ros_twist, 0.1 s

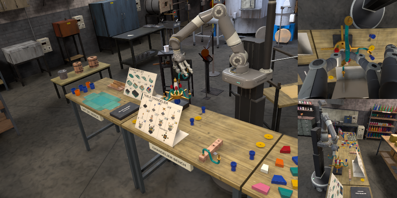R 370 -353 1192, -5 7 -100, -15 99 7, 6, tips 0 -16 175, 30 108 170, 0 14 177, -30 104 173. Base. Camera 1508 1206 1958, -40 -79 -46, -85 51 -14

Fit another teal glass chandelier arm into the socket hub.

twist: {linear: {x: -0.009, y: -0.030, z: -0.157}, angular: {x: 0.03, y: 0.00, z: 0.10}}
gripper: {position: 0.000}
thumb: {thumb_x: 0.000, thumb_y: 0.000, thumb_z: 0.000}
index: {index_x: 0.000, index_y: 0.000, index_z: 0.000}
middle: {middle_x: 0.000, middle_y: 0.000, middle_z: 0.000}
ring: {ring_x: 0.000, ring_y: 0.000, ring_z: 0.000}
cmd_vel: {linear: {x: 0.000, y: 0.000}, angular: {z: 0.00}}
